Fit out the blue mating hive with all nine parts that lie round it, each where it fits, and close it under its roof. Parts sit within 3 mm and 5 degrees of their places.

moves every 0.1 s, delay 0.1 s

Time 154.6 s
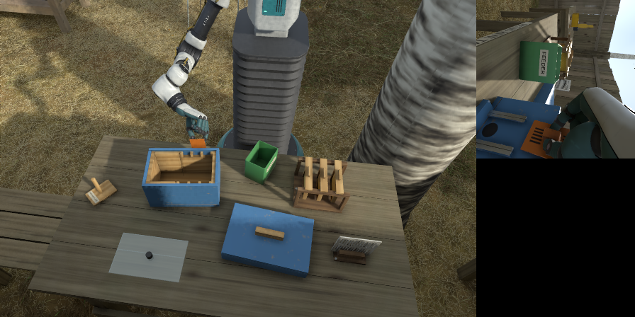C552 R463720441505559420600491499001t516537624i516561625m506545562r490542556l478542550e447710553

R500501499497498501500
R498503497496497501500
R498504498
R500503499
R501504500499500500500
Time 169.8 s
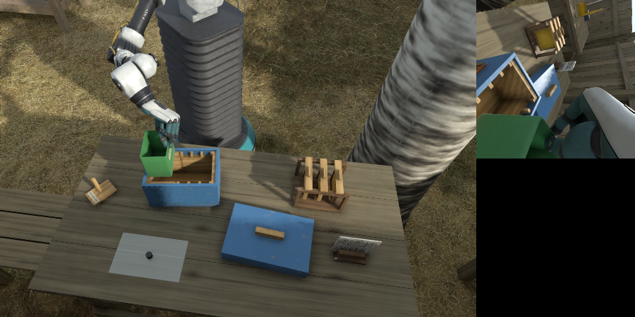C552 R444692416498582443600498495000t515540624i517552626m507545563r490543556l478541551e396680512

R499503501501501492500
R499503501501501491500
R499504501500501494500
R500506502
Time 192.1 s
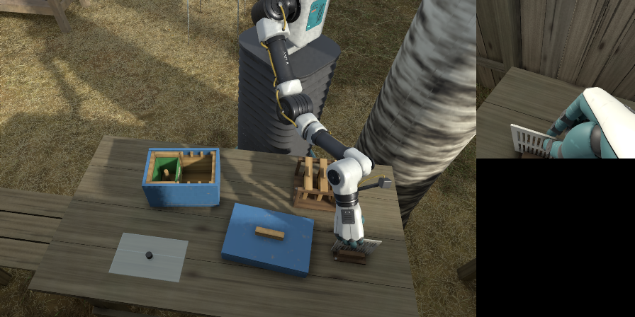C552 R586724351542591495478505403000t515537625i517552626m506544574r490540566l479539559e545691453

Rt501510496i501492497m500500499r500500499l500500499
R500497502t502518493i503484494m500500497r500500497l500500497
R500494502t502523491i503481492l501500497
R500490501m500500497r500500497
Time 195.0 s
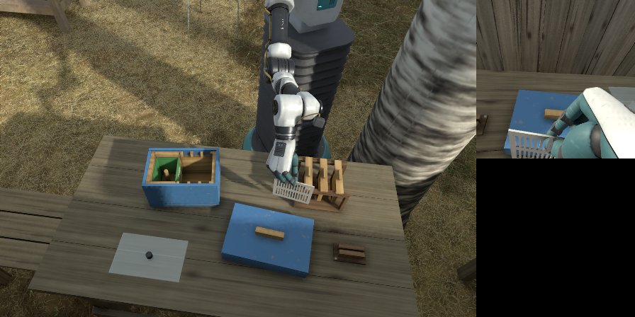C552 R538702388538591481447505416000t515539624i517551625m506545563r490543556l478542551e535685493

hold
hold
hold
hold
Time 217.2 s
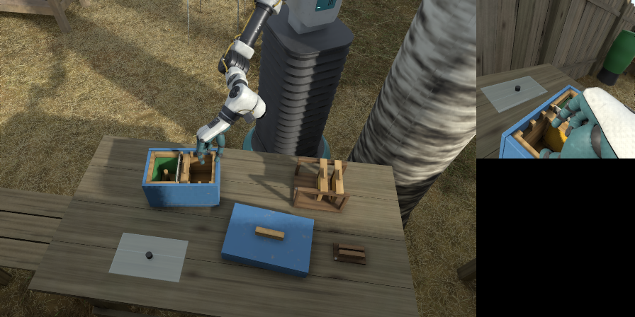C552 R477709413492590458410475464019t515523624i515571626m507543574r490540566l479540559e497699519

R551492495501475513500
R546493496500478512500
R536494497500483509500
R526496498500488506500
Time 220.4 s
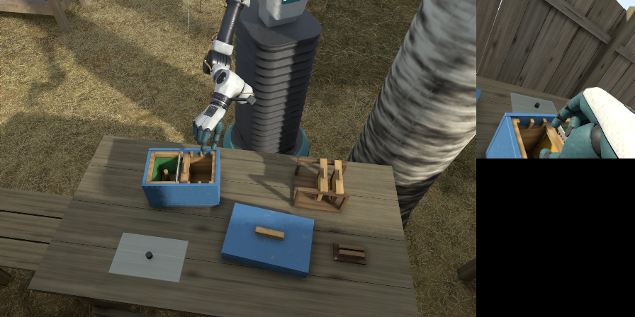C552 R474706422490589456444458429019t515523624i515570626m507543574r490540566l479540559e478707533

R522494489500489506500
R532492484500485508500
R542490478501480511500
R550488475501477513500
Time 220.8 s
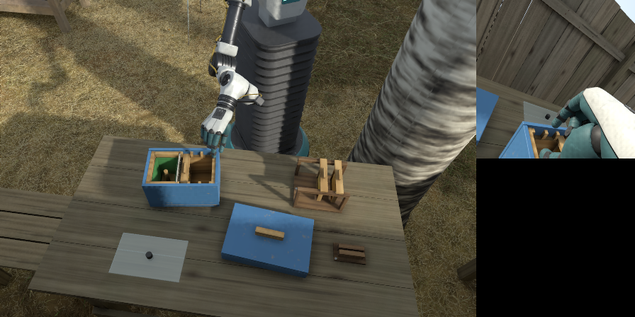C552 R483704417489588454460454421019t515523624i515570626m507543574r490540566l479540559e484707531

R554487475500476514500
R555487477500476514500
R556486480500475514500
R557486484501474515500
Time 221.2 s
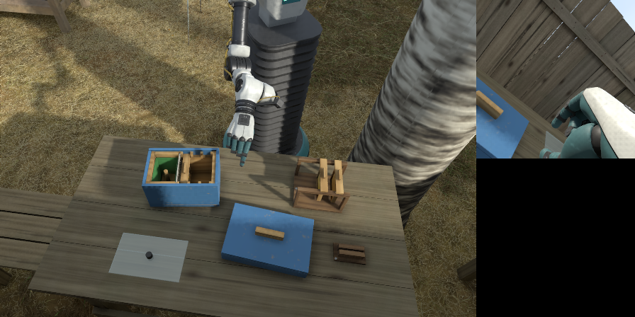C552 R504700406487587452496451413019t515523624i515570626m507543574r490540566l479540559e499705523

R558487488501473515500
R559488492501473515500
R559490496500472515500
R559492500500472516500
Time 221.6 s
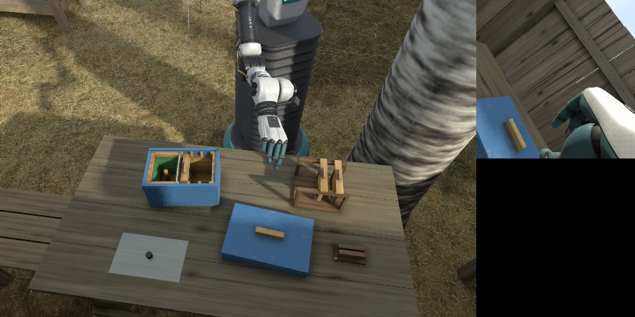C552 R526696401487585449536456418019t515523624i515570626m507543574r490540566l479540559e512699517

R558494505500472516500
R556497510501472516500
R554503515501472516500
R551509519501472516500
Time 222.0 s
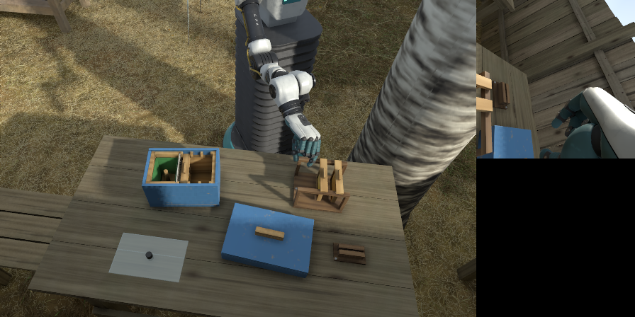C552 R549695402489583446572469438019t515523624i515570626m507543574r490540566l479540559e523693514

R546518520501473515500
R540526520501475514500
R530532517501479512500
R521533514501483509500
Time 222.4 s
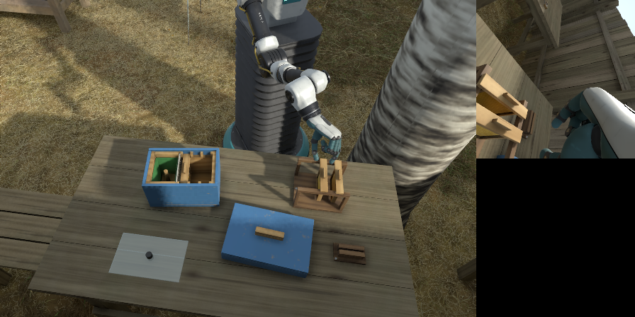C552 R564701408492582444592485464019t515523624i515570626m507543574r490540566l479540559e532691515

R512527509500488506500
R506518505500494503500
R502508502500498502500
hold
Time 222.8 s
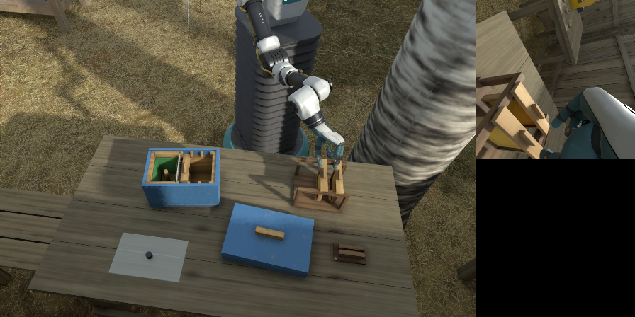C552 R571713412493582443598494480019t515523624i515570626m507543574r490540566l479540559e533692516

R500498501
hold
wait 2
R500506501500499500500t500504500i500493500
R499513500
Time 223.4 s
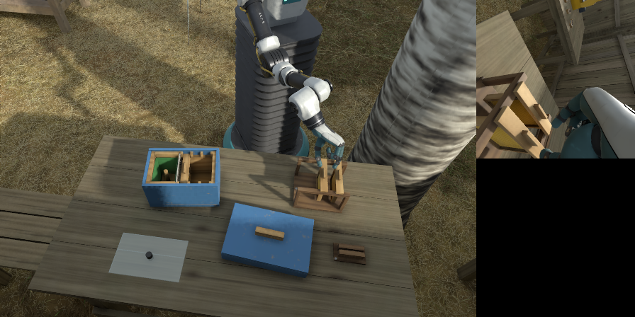C552 R570713412493582443598495481018t515524624i515570626m507543574r490540566l479540559e533692516

R499518499t500504500i500493500
R499516498t500504500i501493500
R500513499t500504500i501493500
R500508500t500504500i501493500
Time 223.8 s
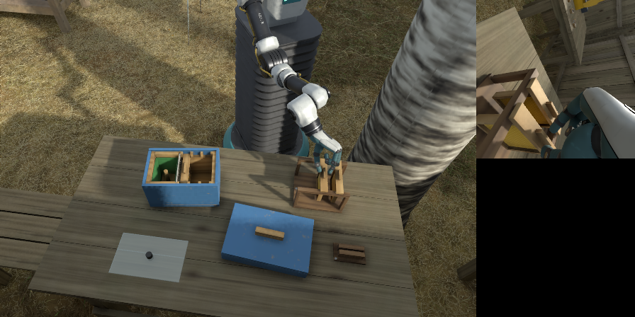C552 R570721411494582443598495481009t515529624i516561626m507543574r490540566l479540559e532692516

R501503501t500505500i501493500
Rt500505500i501493499
Rt499505500i500496499
Rt500505500i500498499
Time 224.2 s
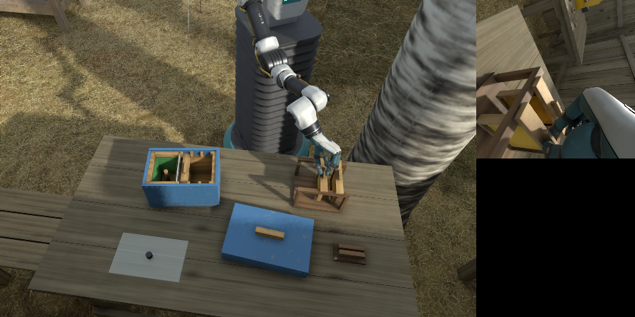C552 R570722410494582443598495481001t515533625i516555626m507543574r490540566l479540559e532693516

Rt500502499i500496499
R500496501t501506498i501490497m500500499r500500498l500500499
R500492501t502510496i503485494m500500497r500500497l500500497
R500483501t502513495i503485494
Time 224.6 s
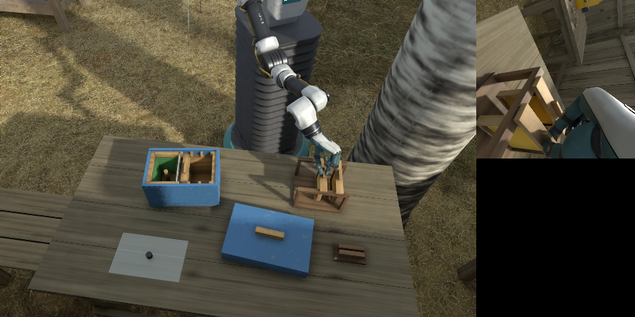C552 R570722410494582443598495481000t515534625i516552626m507543573r490540565l479540559e532693516

R501472502t501510497i501490497m500500497r500500497l501500498
R501463502t501507498i500494498m500500497r500500497l501501498
R501456502m500500497l500501498
R500451501m500500497r500500497l500500498
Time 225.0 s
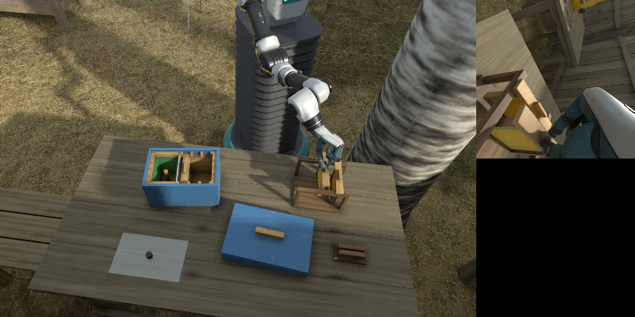C552 R570712410494582443598495481000t514534624i517552626m507544569r490540562l479540555e533691515

R499449500r500501498l500500498
R496449498
R492448495
R484451491500499500500
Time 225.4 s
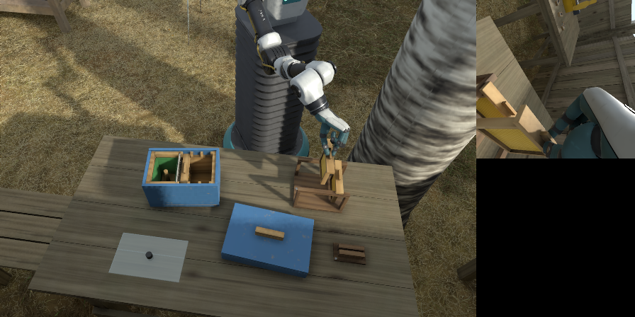C552 R569693410494582443598495481000t514534624i517552626m507544567r490541559l479540553e534685511

R474455486500498499500
R462462482
R454471481500498500500
R449481481500498500500
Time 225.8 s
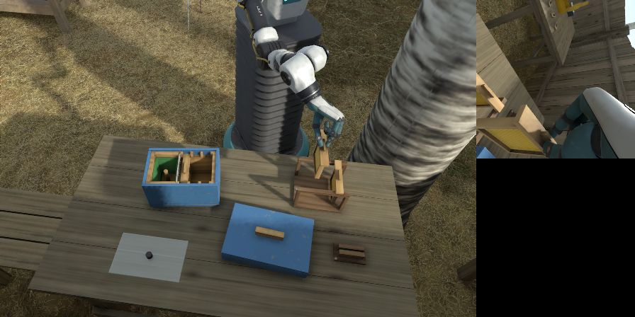C552 R560678405495582443598494483000t514534624i516552626m507544567r490541559l479540553e528674503

R446488484500498500500
R443493487500498500500
R441497491
R440501495500498500500
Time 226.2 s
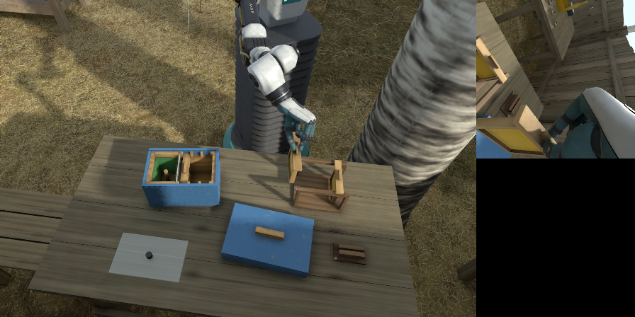C552 R539673398497582443599494486000t514534624i517552626m507544567r490541559l479540553e515666497

R440504499499498500500
R440506502499498500500
R441507506500498500500
R441508510500498500500
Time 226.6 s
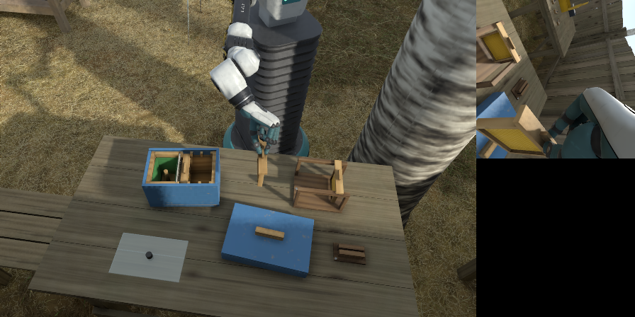C552 R515675396498582442599494488000t514534624i517552626m507544567r490541559l479540553e499665497

R442510514500498500500
R442511517500498501500
R444511520
R446513523500498500500
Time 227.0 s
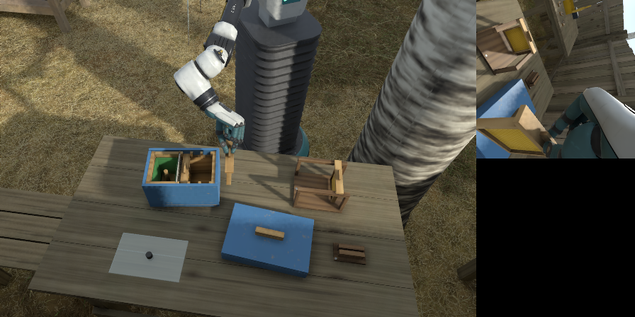C552 R489680401500582442599494491000t514534624i517552626m507544567r490541559l479540553e483666501

R448515526
R452515526500498500500
R460514525500498500500
R470512521
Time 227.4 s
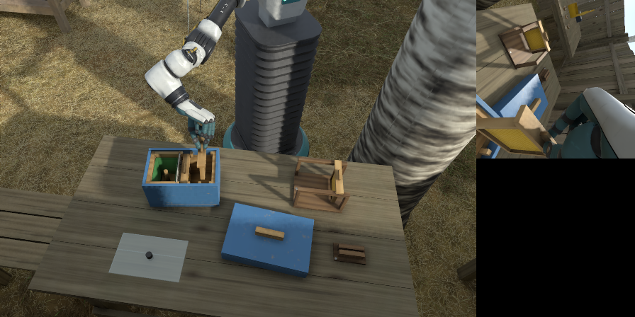C552 R471686410501582442600494493000t514534624i517552626m507544567r490541559l479540553e465669510

R481509515500499500500
R490505510
R497502505
hold
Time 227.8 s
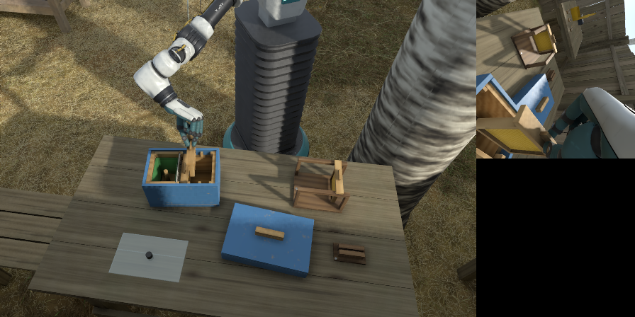C552 R462690416502582443600494495000t514534624i517552626m507544567r490541559l479540553e456670516

hold
hold
R501503502500501499500
R502510502500502497500
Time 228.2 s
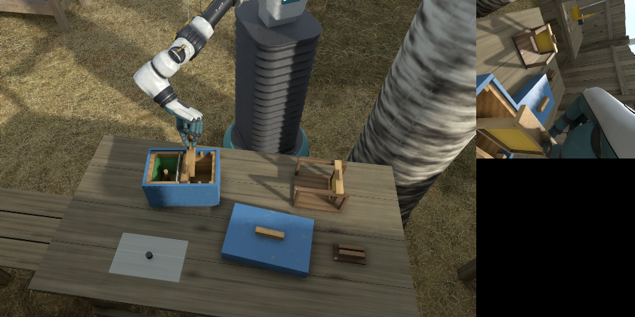C552 R462691416502582443600494495000t514534624i517552626m507544567r490541559l479540553e456670516

R503521502500502497500
R502530502500502498500
R502537502
R501538502
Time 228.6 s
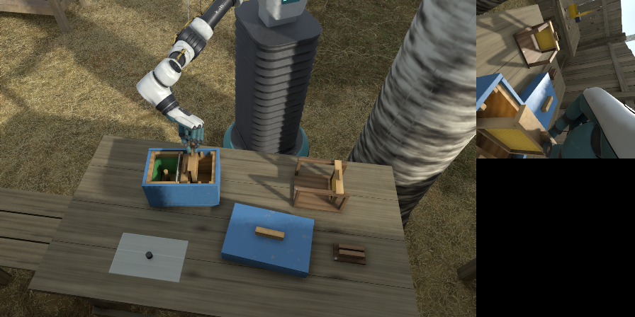C552 R463700416503582443599491492000t514534624i517552626m507544567r490541559l479540553e455673518

R501534502
R501529502
R501519502
R501511502
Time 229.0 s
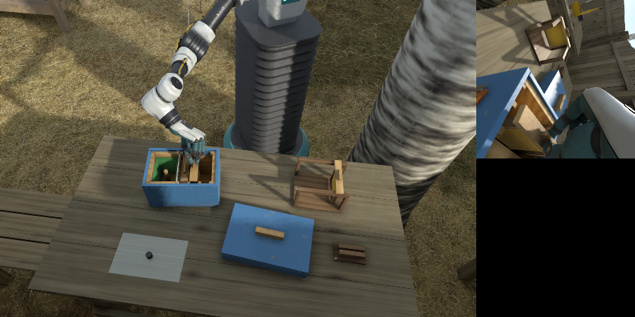C552 R463714416503582443599491492000t514534624i517552626m507544567r490541559l479540553e457677519

R501508502
R501507502
R501507502
R501507502
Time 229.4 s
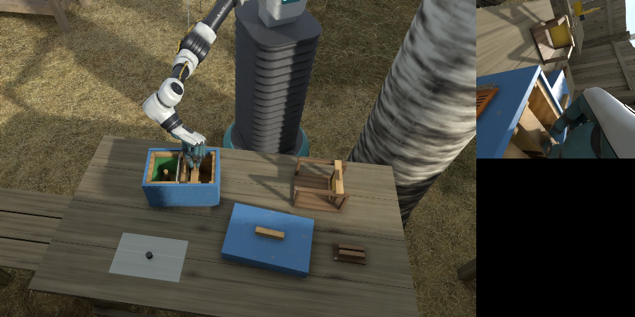C552 R463718416503582443599491492000t514534624i517552626m507544567r490541559l479540553e459678519

R501508502
R501507502
R501504502
hold
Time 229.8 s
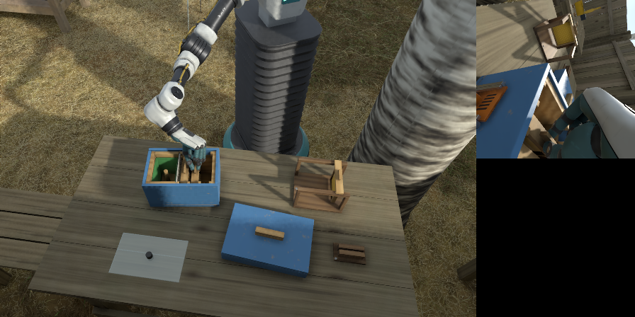C552 R463722416503582443599491492000t514534624i516552626m507544567r490541559l479540553e460679519

Rt501508498i501493497m500501499r500501499
Rt501507499i501493498
Rt501508498
Rt501507498i501494498m500500501l500500501
R501498502t501503499i500500499m500499504r500499503l500500503
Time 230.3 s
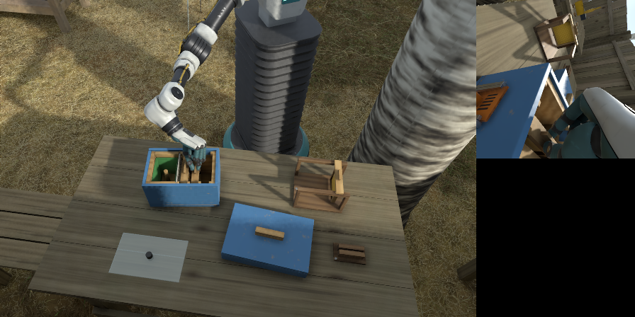C552 R463722416503582443599491492000t514534625i516552626m507544566r490542559l479540553e460679519

Rt501500499i499507500m500500506r500498504l500499503
Rt501500500i498512501m500500506r500498504
Ri498513500m500500505r500498503l500500502
R501497502i499506499r500500502l500500502
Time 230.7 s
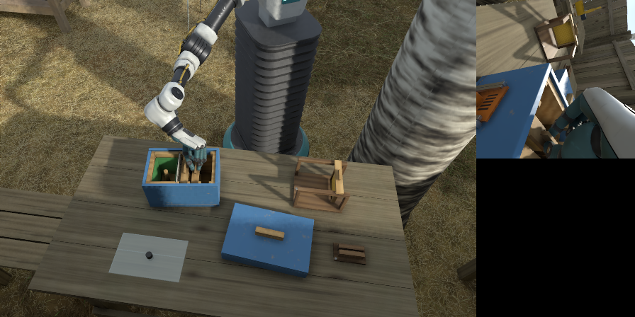C552 R463722416503582443599491492000t514534624i516554626m507544571r490540562l478540556e460679519

Rt501499500i500500499r500500502
Ri500497500l500500502
Rt501499500r500500502
R505491502t502488500i500508500
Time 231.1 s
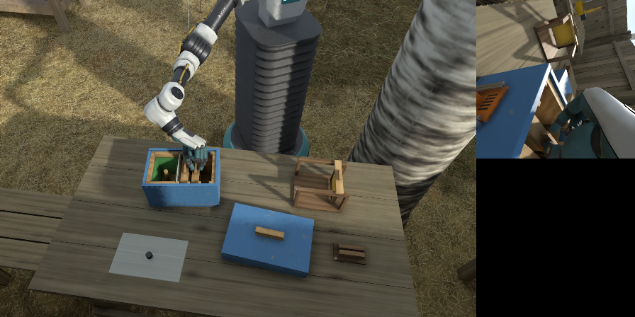C552 R463722416503582443599491492004t514534624i515561625m507544575r490540565l478540558e460679519

R513480504t502486500l501499501
R524472505500501500500t500490500
R537471505500501501500t499498500
R548476503500502501500t499502500
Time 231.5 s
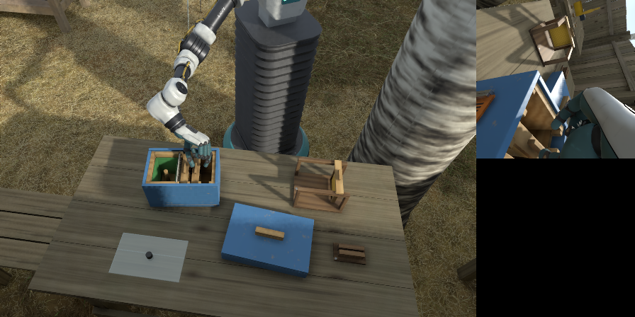C552 R467717416503582443599491492020t516522624i515568625m507544575r490540566l479539560e458680521

R556482501
R560488499500502500500
R563491499
R562493499500501500500
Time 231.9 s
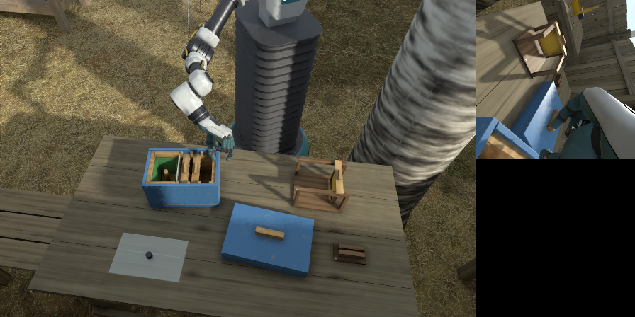C552 R487710416501582443599492490018t515523624i515569625m507544575r490540566l479539560e463687521

R562494499500501501500
R561496499500502501500
R562496499
R561497499
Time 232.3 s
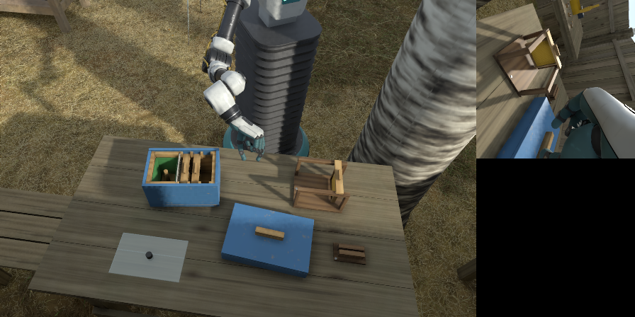C552 R511708415499582443599493488018t515523624i515569625m507544575r490540566l479539560e482694517

R563497499499501500500
R562499499499502501500
R562500499
R562500498500501501500
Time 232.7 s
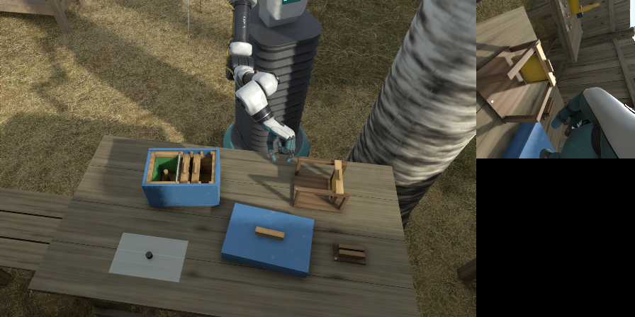C552 R535708414498582443599493486018t515523624i515569625m507544575r490540566l479539560e504697515

R562501498500501500500
R561502498500502500500
R561504498500502501500
R557505498499502501500
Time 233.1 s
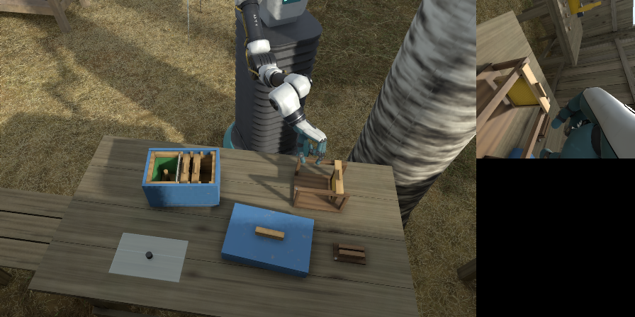C552 R559709412496582443598493484018t515523624i515569625m507544575r490540566l479539560e525694514

R550506499
R538507499499501500500
R526505499
R515504500500501500500
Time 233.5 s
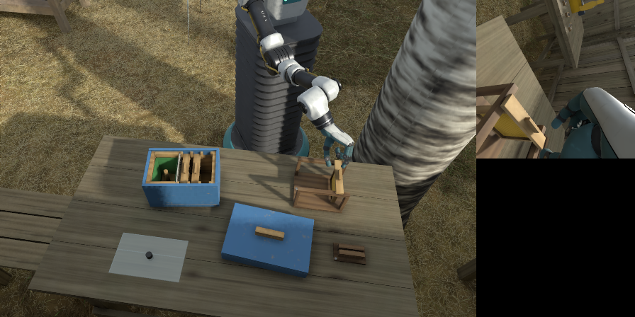C552 R577712411494582443598494482018t515523624i515569625m507544575r490540566l479539560e538687515

R506500501
hold
hold
hold
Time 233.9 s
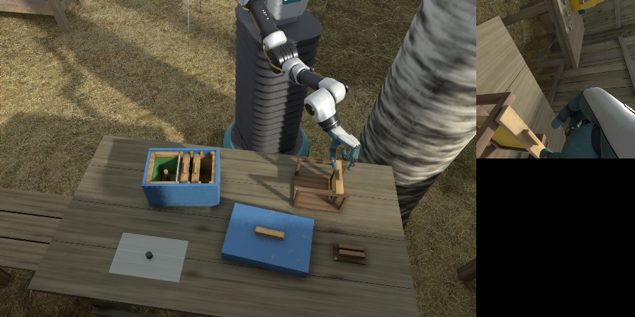C552 R582713410494582443598495481018t515523624i515569625m507544575r490540566l479539560e541685515

R501506500t500505500i500496500
R500513499
R500517498t500505500i500495500
R500516499t500504500i500495500
R500513499t500504500i500495500
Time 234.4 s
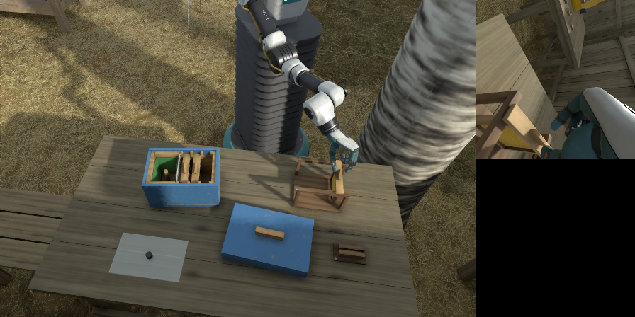C552 R582717409494582443598495481012t515528624i516566625m507544575r490540566l479539560e540685514

R500508500t500504500i500495500
R500503501499500500500t499504500i500495500
Rt500504500i501495500
Rt500504500i501495500
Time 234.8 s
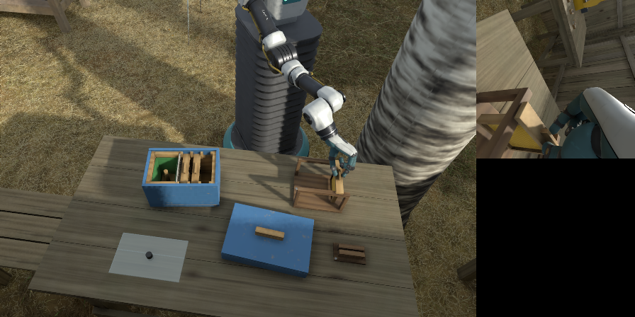C552 R582722409494582443598494481004t515533624i516559626m507544575r490540566l479539560e540685514

Rt500505500i500495500
Rt500505500i500499500
Rt500501499i500498499
Rt501505498i501492497m500500499r500501499l500500499
